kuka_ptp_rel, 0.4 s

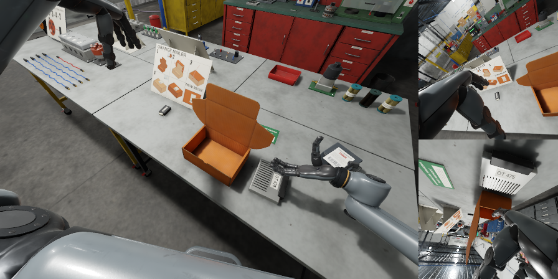R joints -5 71 -33 104 -11 44 -99, 499 -208 229, 58 69 42, -12 59 -80, 96, tips 17 -36 107, 32 130 107, 6 131 108, -21 131 104. L joints 35 81 2 123 79 -96 42, 515 320 495, 0 0 -100, -100 0 0, 96, tips 17 13 122, 29 -106 123, 6 -107 125, -18 -107 121. Torso joints 797. Base. Camera 124 14 685, 61 12 -78, 19 -98 0

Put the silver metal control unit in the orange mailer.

R: PTP_REL {A1 -7.11, A2 -0.30, A3 0.67, A4 10.84, A5 8.53, A6 -17.32, A7 13.17}
L: PTP_REL {A1 -0.34, A2 -0.02, A3 0.19, A4 0.13, A5 -0.08, A6 0.10, A7 0.00}
SET_torso({t1 1.1})
